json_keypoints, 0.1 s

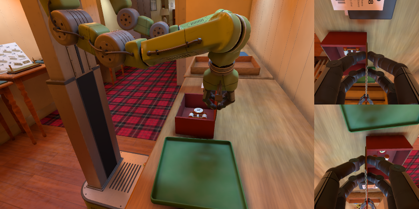R 589 -159 188, 0 44 -90, -100 0 0, 0, tips 19 -8 147, 18 6 147, -18 6 146, -18 -8 146. L 591 157 187, -1 -44 -90, 100 -1 0, 0, tips 18 7 146, 18 -7 146, -18 -7 146, -18 7 146. Base. Camera 570 -697 466, -30 83 -47, 95 30 -8
{"right": {"points": [589.7, -211.8, 295.7, 599.3, -159.0, 187.9, 579.3, -159.1, 188.0], "thumb": [18.7, -7.6, 146.8], "index": [18.4, 6.2, 146.9], "middle": [-18.4, 6.0, 146.2], "ring": [-18.4, -8.2, 146.2]}, "left": {"points": [591.3, 208.9, 295.2, 600.6, 156.5, 187.2, 580.6, 156.7, 187.2], "thumb": [18.4, 6.9, 145.9], "index": [18.4, -7.4, 146.2], "middle": [-18.4, -7.0, 146.0], "ring": [-18.4, 7.2, 145.9]}, "base": [0.0, 0.0, 0.000]}

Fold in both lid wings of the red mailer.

{"right": {"points": [580.3, -211.7, 295.7, 594.6, -160.0, 187.9, 574.0, -158.2, 188.0], "thumb": [18.8, 2.7, 142.3], "index": [18.4, -8.7, 140.2], "middle": [-18.4, -6.4, 140.1], "ring": [-18.4, 4.1, 140.8]}, "left": {"points": [579.7, 210.5, 296.7, 594.7, 158.3, 189.3, 574.8, 156.7, 189.1], "thumb": [18.4, -1.6, 141.9], "index": [18.4, 4.6, 141.0], "middle": [-18.4, 4.7, 140.2], "ring": [-18.4, -4.5, 140.2]}, "base": [0.0, -0.2, 0.000]}
